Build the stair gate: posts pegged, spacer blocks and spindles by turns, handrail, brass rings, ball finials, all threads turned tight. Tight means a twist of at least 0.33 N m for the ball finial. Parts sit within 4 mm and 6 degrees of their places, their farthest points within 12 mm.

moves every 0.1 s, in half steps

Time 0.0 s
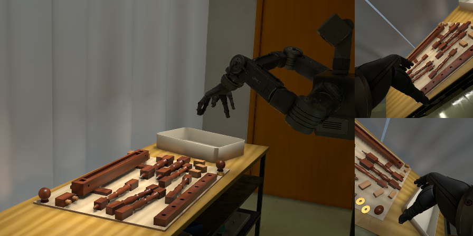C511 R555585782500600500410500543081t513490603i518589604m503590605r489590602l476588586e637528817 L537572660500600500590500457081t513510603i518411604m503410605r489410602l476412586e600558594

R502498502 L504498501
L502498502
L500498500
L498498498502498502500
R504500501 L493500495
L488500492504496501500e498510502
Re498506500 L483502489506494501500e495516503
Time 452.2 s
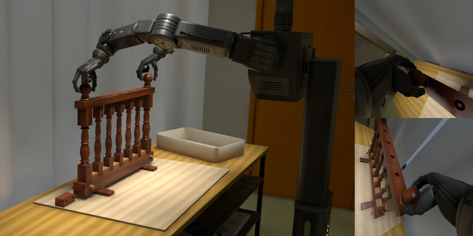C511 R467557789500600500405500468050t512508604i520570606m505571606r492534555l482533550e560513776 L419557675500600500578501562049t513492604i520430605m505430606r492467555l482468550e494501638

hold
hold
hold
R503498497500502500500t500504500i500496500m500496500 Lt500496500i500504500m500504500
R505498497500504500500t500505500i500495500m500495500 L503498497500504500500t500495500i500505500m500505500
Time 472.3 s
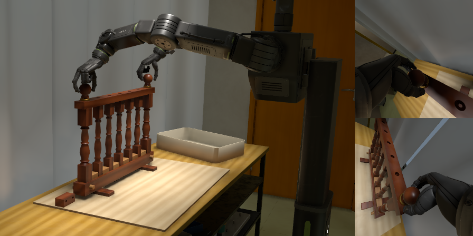C511 R468557789500600500405500468049t513508604i520570605m505570605r492534556l482533550e560513776 L419557675500600499578500562049t513492605i520429606m505430605r492466555l482468550e494502638

hold
hold
R503498497500502500500t500503500i500496500m500497500 Lt500497500i500503500m500503500
R503498497500504500500t500505500i500495500m500495500 L503498497502504500500t500495500i500505500m500505500
R503498497500506500500t500505500i500495500m500495500 L503498497502506500500m500505500
R505498497500510500500t500505500i500495500m500495500 L503498497500512500500t500496500i500505500m500505500
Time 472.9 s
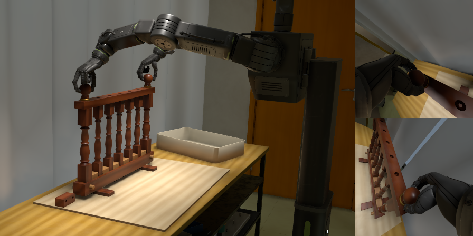C511 R467557789500600500405500470041t513512604i520566605m505566605r492534556l482533550e560513776 L418557675500600500579500561042t513488605i520434606m505434605r492466555l482468550e494502638

R505498497500534500500t500499500i499500500m501500500e513480512 L503500497500534500500t500501500i500505500m500505500
R505498497500562500500t501508499i499497500m500497499r500500499 L503500497500562500500i500506500m501500500
R505498497500596500500t502516497i499493499m500493498r500500497l501500498 L505498497500596500500t500497499i500502499m500501499
R505498495500622500500t502522495i499490498m499490497 L505496497502622500500t500487498i499503499m500504498r500500499l500499499e497490390
R505496493500640500500t502519496i499490498 L507498494502640500500t501480496i499507498m500509497r500500497l500500498
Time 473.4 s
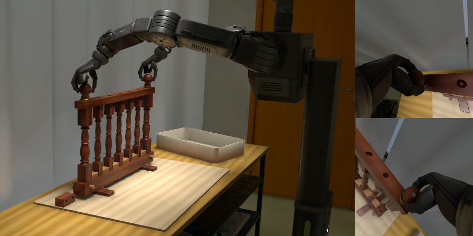C511 R468558789502600500403502523036t512516604i520565605m505564605r492534553l482533548e565506779 L418558675501600499599499512037t514486604i520437605m505436605r492466555l482467549e493499624

R503496493500650502500t502520496i499488498m500489497r500500498l501500498 L505496495502650500500t500480496i499511498m500510497
R502494498503654503500r500500498 L503496495502652502500t500480496i499513497m500512497l501500498
R500494500505652503500r500500498l500500498 L501494496503650503500r500500498l501499498
R502494500504640501500r500500498l500500498 L500494498505638503500i499512498r500500498
R504494499502620502500 L500494498505618503500r500500498l500500498
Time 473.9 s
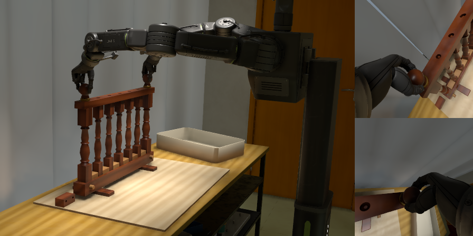C511 R467558789500600499467501594035t512515604i520563605m506563605r492534550l482533545e553499766 L418558675501600498564498423035t514486604i520438605m505438605r492466551l483467546e492508611

R508494498502584502500t503521495m499490498r500500498l500501498 L504494499504584501500
L508494498504548501500r500500498l500500498
R510494498502520500500
Rt503521495r499501499l500501499
Lt498480496r499499499l500499499
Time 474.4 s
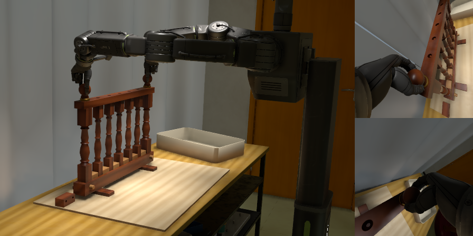C511 R467558789500600500495500600035t512515604i520563605m505563605r492534548l482534543e546503757 L418558675500600500539500408035t515485604i520438605m505438605r492467549l482467544e491513616

hold
hold
R508494498500496500500t502513497i499494499m500495498 L506494499500496500500t499488498i499507499m500507499
R508494498500486500500t500502500i500499500m500499500 L508494498500486500500t500498500i500501500m500501500
R508494498500462500500t500499500i500501500m500501500e523480530 L508494498500462500500t501501500i500499500m500499500e506480482
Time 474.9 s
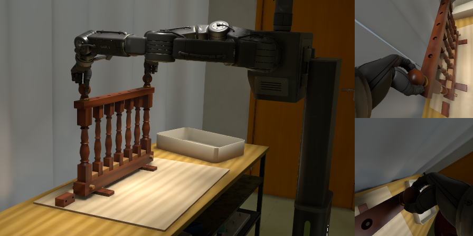C511 R467558789500600500491500600038t513514604i520564605m505563605r491534548l482535543e546503758 L418558675500600500543500410037t513487605i521437606m506436606r491466548l482466544e491513616

R508494498500436502500t500499500i500501500m500501500e542470552 L508494498500436500500t501501500i500499500
R508496498498402500500t499499500i500502500m500502500e563470572 L508494500500404500500t501502500i500498500m500499500
R507498496498378500500t499498500i500502500m500502500e575484582 L508496500500378502500t501502500i500498500m500498500
R507498496498360500500t499496500i500505500m500506500r500500502l500500501e578506583 L509498502500360502500t500505500i499493500m500494500r500500502l500501502
R506498499498350502500i500505500r500498503l501498502e570532575 L505498503502350502500t499503500i499493499m500494499r501502503l501502502
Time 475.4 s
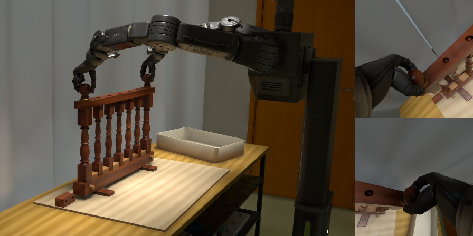C511 R468557788502600500427502568047t512510605i520569605m505569606r491534549l482534544e558498771 L419557675502600499592498461047t514491605i521432606m506431606r491466549l482466544e493502612

R504498501498348502500t500498500i500504500r500499505l500499504 L500496502501348504500i499496499m500495499r500501505l500501504
R502496502499350504500i500501500m501501500l500499503 L498496500501348504500t499500500m500499500
R501496504499364504500i500499500m501499500 L500496498499362504500i500501500l500500502
R500498502499382504500r500500502l500500501 L504498499498380502500r500500502l500500501
R502500500499416504500l500500501 L506498499498418502500m500501500l500500501
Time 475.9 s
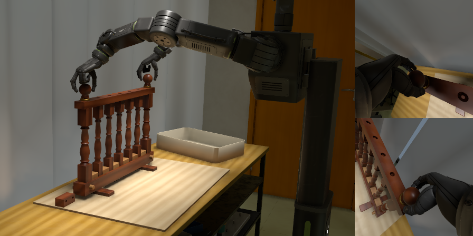C511 R467557789502600500402502482049t512508605i520571605m506570606r491533554l482533547e563510778 L418557675500600500586500551050t513492605i520430605m506429605r492467554l482467548e493499632

Rl500500501 L508500498500452500500l500500501
Rr500501501l500500501 Lr500499501l501500501
R507498492l501500501 Ll501500501
R507498492500498500500l501500501
R505498495 Ll500500501
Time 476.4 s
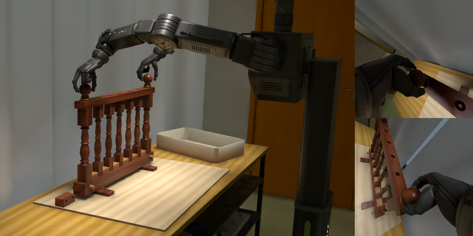C511 R468557789500600500405500468049t512508605i520570605m506570606r491534555l482533549e560513776 L419557675500600500578500563049t513492605i520430605m506430605r492466555l482467549e494502638

Rl500500501 L504500499
hold
Rt500504500i500495500m500495500 L503498497500502500500t500496500i500505500m500504500
R503498497500502500500t500505500 L503498497500504500500t500495500m500505500
R505498497500506500500i500495500m500494500 L503498495500506500500i500505500m500505500
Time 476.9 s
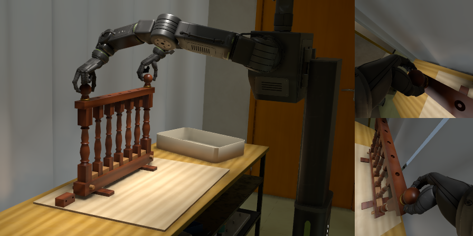C511 R468557789501600500405501468042t512512605i520567605m506566606r491534555l482533550e560513776 L418557675500600500579500562042t513489605i520434605m506433605r492466555l482467550e494502638

Rt500504500i500495500m500494500 L503498497500506500500t499496500i500505500m500505500
R505498497500518500500t500499500i500495500m500500499 L505498497500516500500t499500500i500500501m500501500
R505498497500542500500t501505500i499498500m500497499e519480514 L506498499500540500500t500493499i500502500m500503499l500500499
R505498497500574500500t501514498i499495499m499494498r500500498l500500498 L505498497500572500500t501484497i499506499m500506498r500500498l500500498
R505496497500606500500t502521496i499493499m499490498l501500498 L505498495500606500500t501478495i499510498m499509497l501500498
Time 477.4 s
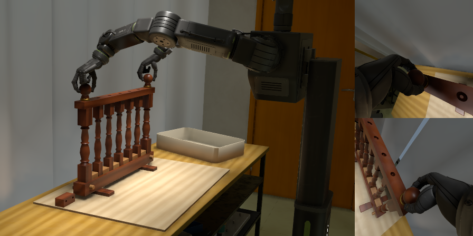C511 R468558789502600500400502494037t512515605i520564605m505565605r491534554l482533549e563510778 L418558676501600499591500540037t514486604i520436605m505435605r492466554l482467549e493500632

R505496495500628502500t502520495i499491498m499489497r500500497e499428486 L505496495502630500500m500509498r500500497l501499498
R505496493500644502500t502518496i499490498m500489497l501501498 L505496495502646500500t500479495i499511498m500512497l501499498
R503494495501650504500t502520495i499488497m500487496r500500498 L503496495502652502500r500500498e497540413
R502494500503654503500i499488498r500500498l500500498e424484424 L501494496502652502500i499511498r500500498l500500498
R500494502505650503500m500487497r500500498l500500498 L500494498503648503500r500500498l500500498
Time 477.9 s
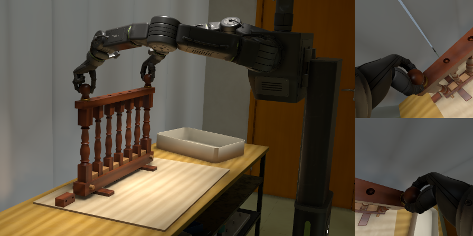C511 R468558789501600499439502579035t512516604i521563605m505563605r492534551l482534546e559498772 L419558675502600498584497446035t514485604i520437605m505436605r492466551l482466546e492503612

R502494502504634501500 L500494498505632503500
R504494499502610502500m500488497r500500498l500500498e414540398 L502494498505610503500t499480495r500500498l500500498
R509494496500572500500 L506494499506572501500
R509494496500538500500 L508494498504538501500
Rt503522495i498490498m500490497r500501498l500501499 Lr500499498l500499499
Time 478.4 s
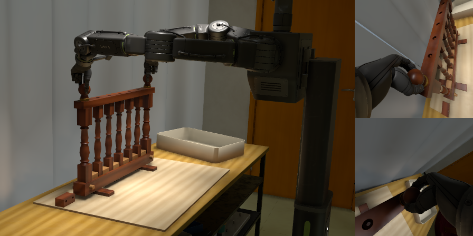C511 R467558789500600499493501600035t512515604i521562605m505562606r492534549l482534544e546503758 L418558675500600499541499409035t514485604i520437605m505436605r492466549l482466544e491513616

hold
Lt498486498i499507499m500508498
Rt502521495i498490498 Lt498487498
R508494498500498500500t501510498i499495499m500495498 L508494498500498500500t499494499i499503499m500504499
R508494498500494502500t500499500i501500500m500500501 L508494498500494500500t500499500i500500499m500501500
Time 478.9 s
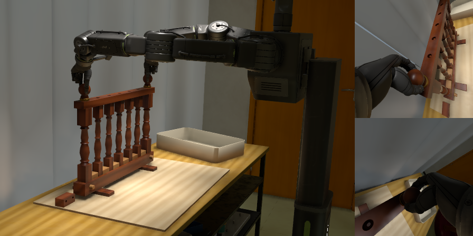C511 R467558789500600499494501600036t512514604i520563605m506563606r492535548l482535543e545503757 L418558675500600500539500408037t513486604i520437605m505436605r492465547l482465543e491513616

R508494498500474502500i500501500m500501500 L508494498500474500500t501500500i500499500m500499500
R508494498500448502500t500499500i500502500m500502500 L506494499500448502500t501501500i500498500m500498500e504474472
R506496499500414500500t500499500i500502500m500502499 L506496499500414500500t501501500m500498500
R506498499500386500500t499498500i500503500m500503500 L506496501500386500500t501502500i500497500m500497500
R506498499500364500500t500495500i499505500m500506499r500500502l500500501e576498584 L509498502502366500500t500504500i500495500m500496500r500500503l500501501
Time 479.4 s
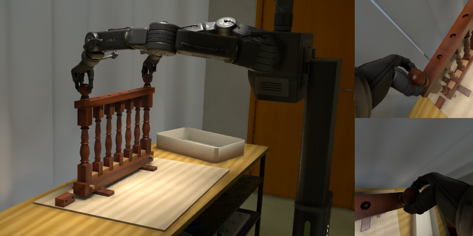C511 R467557789501600500449501586043t512511605i521567605m506567606r492535548l482535543e554499767 L418557675501600498577498437043t514489605i521433605m505433605r492465547l482465543e492507611

R506498499498352500500t500496500i499505500r500499505l500499504 L505498503502354502500t499504500i499495500r500501503l500502504
R504498501498348502500t500498500i499503500m500502500l500499503 L503498503501348504500t499502500i499498500r500501506l500502505
R502498502498350502500i500501500 L500498500499348504500l500500502
R501498506499358504500i500499500m500499500r500500502l501499503 L500496500499356504500l501500501
R501498504499374504500r500500502 L502496500499372504500r500500502l501500503
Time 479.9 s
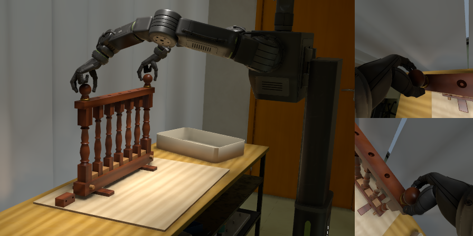C511 R468557789503600500400503503050t512508605i520571605m506570606r492534553l482533548e564506779 L418557675501600500595499531049t513492605i520430605m505430605r492466554l482467547e493499625

R502500500497402505500 L504498499498400502500l501501502
R505500495499440504500r500500502l500500502 L508500498498438500500
R505500493499470504500 Lr500500501l500500501
R507498494
L507498496
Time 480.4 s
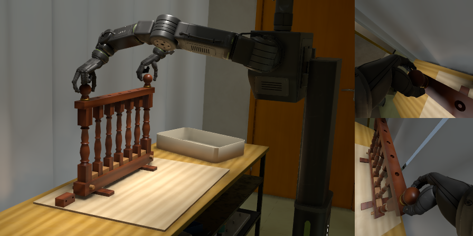C511 R467557789500600500405500468049t512508605i520570605m506570605r492534555l482533550e560513776 L418557675500600500578500562049t513492605i520430605m505430605r492467555l482468550e494502638

hold
hold
R502500498500502500500t500502500i500498500m500498500 L502500498500502500500t499498500i500503500m500502500
R503498497500504500500t500505500i500495500m500495500 L502500498500504500500t499495500i500505500m500505500
R503498497500506500500 L503498495500506500500i500505500m500505500
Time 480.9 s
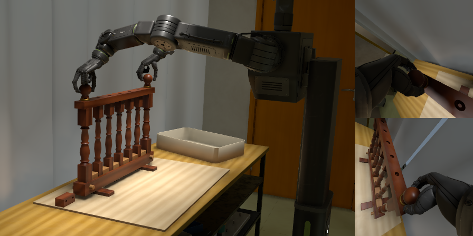C511 R467557789500600500405500469044t512511605i520567606m506567605r492534555l482533550e560513776 L418557676500600499579500561043t512489605i520433605m505433605r492467556l482468550e494502638

R505496497502512500500t500505500i500495500m500495500 L505498495500510500500t500495500i500505500m500505500
R505498497502534500500t500504500i500495500m500495500e510480510 L505498497500534500500t500501500i500505500m500502500
R505496497500562500500t501500500i500499500m500499500 L505498497502562500500m500500499e495478440
R505498497500596500500t501508499i499496499m500497499r500500499l500500499 L505498497502596500500t500492499i500502500m500503499r500500499
R507498494500622500500t502517497i499493499m499493498r500500497l500500498 L505498495502622500500t501483497i500504499m500507498r500500498l500500498
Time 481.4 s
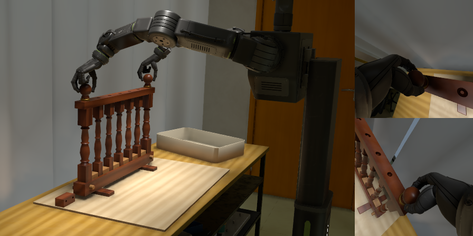C511 R468558789501600500400501505038t512514604i520565605m506565605r492534555l482533550e564508779 L418558676501600499596500530039t513488605i520437605m505435605r492467555l482468550e493499629

R505498493500640502500t502522495i499490498m499490497l501500498 L505498497502642500500t501477495i499507498m500510497r500500497
R503496493500650502500t502519496i499489498l501500498 L505496495502650500500i499509498l501500498
R500494498501654504500t503520496i499487498m500488497r500500498l501500498e429482429 L503496495502652502500i499511498m500512497r500500498l501500498
R500494500503652503500r500500498 L501494496503650503500r500500498
R502494502505640503500t503520495r500500498l500500498 L500494498505636503500t500480496r500500498l500500498
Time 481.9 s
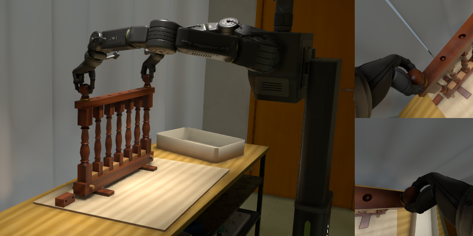C511 R467558789501600499451501587035t512515604i521563605m505563605r492534551l483533547e557499770 L419558675501600498576497435035t514485604i520437605m505437605r492467552l483467547e492505611

R504494499502620502500t503521495m500490497r500500498l500500498e410538395 L500494498505618503500r500500498l500500498
R507494496502584500500 L504494499504584501500
R509494496500548500500r500500498l500501498 L506494499504548501500t498480495r500500498l500499498
R509494496
hold
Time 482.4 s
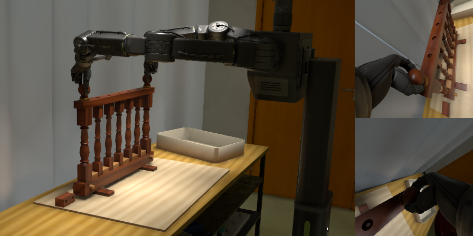C511 R467558789500600499495501600035t512515604i521563606m505562605r492534549l482534544e546503757 L418558675500600499540499408035t514485604i520437605m506436605r492467549l482467544e491513617

Rr500501499l500501499 Lr499499499l500499499
hold
R508494498502498500500t502513498i499493499m500494499 Lt499488498i499506499m500507498
R508494498502494500500t500502500i500499500m500499500r500499500l500499500 L508494498500494502500t500498500i500501500m500501500r501501500l500501500
R508494498500480500500t500499500i500501500m500501500r500499501 L508494498500482502500t500501500i500499500m500499500
R508496498500456500500t500499500i500501500m500501500 L508494498500456500500t500501500i500498500m500499500e505482474
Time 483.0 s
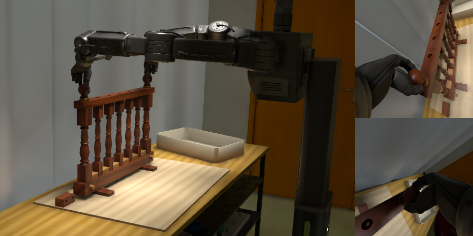C511 R467558789500600500492500600038t512513605i521564606m505564606r492534548l482534543e546503758 L418558675500600500542500409038t513487605i520436605m506435605r492467548l482467544e491513615

R508496498500426500500t500499500i500502500m500502500 L506496499500426500500t500501500i500498500m500498500e508462470
R508496500500394502500t499498500i500502500m500502500 L506498501500394500500t500501500i500498500m500498500
R506498499498370500500t500495499i499506499m500506499r500500502l500500501e576490584 L507498503500372500500t500504500i500495500m500495500r499500503l500500502
R506498499498356500500t500496500l500499504 L507498503502356502500t500505500m500497500l500500503
R504498499498348500500m500504499r499501504l500500503 L505498503503350503500t500503500m500498500r499499505l500500505
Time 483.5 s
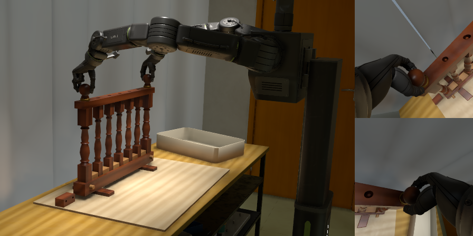C511 R468557788502600500430502571049t512509604i520570605m505570605r492533550l482533545e559499773 L419558675502600499590498457047t513491605i520431605m506431605r492467550l482467545e492502612

R502498502498348502500i499500500m500501500r500500503l500500502 L500498500501348504500i500499500
R503498503499352504500i500499500m500499500l500500501 L498496500499352504500r500499503l500500503e504494630
R501498504499368506500r500500502l500500501 L500496500499366504500r500500502
R502498502497392505500r500500502 L504496499498390502500
R503500497497428505500r500500502l501500503 L506498499498428500500r500500501
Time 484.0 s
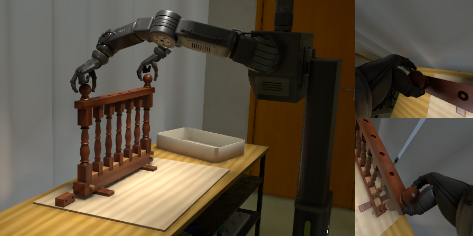C511 R467557789502600501401502484050t512508605i520570605m505570605r492534554l482533547e562511778 L418557675500600500588500548049t513492605i520430605m506431605r492466555l482467549e493500633

hold
L507500496500484500500
hold
hold
hold
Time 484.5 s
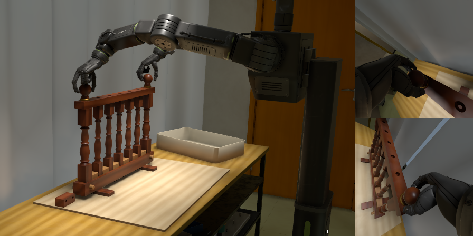C511 R468557789500600500405500468050t512508605i520570605m505570605r492533555l482533550e560513776 L418557675500600500578500563049t513492605i520430605m506431605r492466555l482467550e494502639

Ri500499500 Li500501500m500501500
R503498497500502500500t500505500i500494500m500495500 L503500497500504500500t500495500i500505500m500505500
R503498497500504500500
R505496497500506500500i500495500m500495500 L505498497500506500500i500505500m500505500
R505496497500512500500t500504500i500498500m500495500 L505496497500512500500t500496500i500505500m500505500
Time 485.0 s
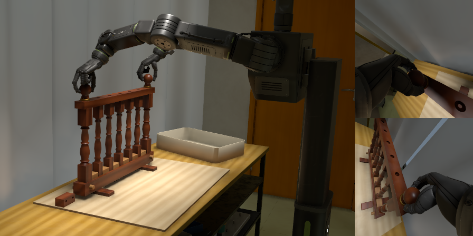C511 R467557789500600500405500469041t512512605i520566605m505566605r492533555l482533550e560513776 L418558675500600500579500561041t513489605i520434605m506435605r492466555l482467550e494502638

R505496497502534500500t500504500i500501500m501500500e515482511 L505498497500534500500t500501500i500505500m500501500
R503498497502562500500t501506499i499497500m500498499 L503498497500562500500i499505500
R505498497500596500500t502517497i499491499m500492498r500501498l500500498 L505498497500596500500t500493499i499502500m500504499e494480409
R505498495500622500500t503527493i498485498m499486496r500500497 L505496497502622500500t501481496i499507498m499509497r500500498l501500499
R505496493500640502500t503528492i498485497m499486496e479430470 L507498494502642500500t502471493i499513497m499514496l501500498
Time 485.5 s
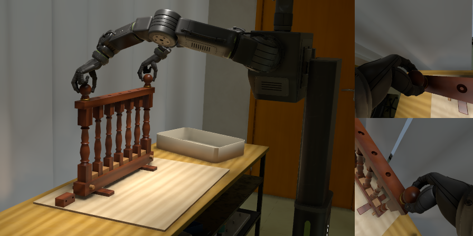C511 R468558789502600500401502514036t512516604i520564605m506564605r492534553l482533549e565506779 L418558676501600499598500521037t514487604i520438605m505437605r492466555l482467549e493498625

R503496495500650502500t503529491i498483496m499484495r500500498l501500498 L505496495502650500500t501471492i499514496m499515495r500500497
R502494498503654503500t504528491i498482496r500500498 L503494493502652502500t500471492i498515496m500516495l501500498
R502494500503654503500r500500498l500500498 L499494494502650502500i498515496m500517495r500500498l500500498
R502494500505640503500i498483496r499500498l500500498 L499494496505636503500r500500498
R504494499502620502500 L499494496505618503500r500500498l500500498
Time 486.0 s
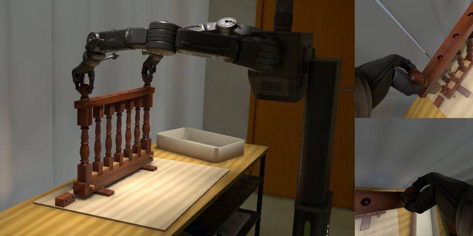C511 R467558789500600499459501591034t513516604i520563605m505562605r492533550l482533546e553500767 L418558675501600498569498428033t515485604i520439605m505438605r492466551l482467546e492508612

R508494498502584500500t503529491m500486496r500500498l500500498 L503494497505584503500
L505494497504548501500t497472491r500500498l500499498
R510494498502520500500
hold
Rt502530490r500501499l500501499 Li498516496m500517494r500499498l500499499
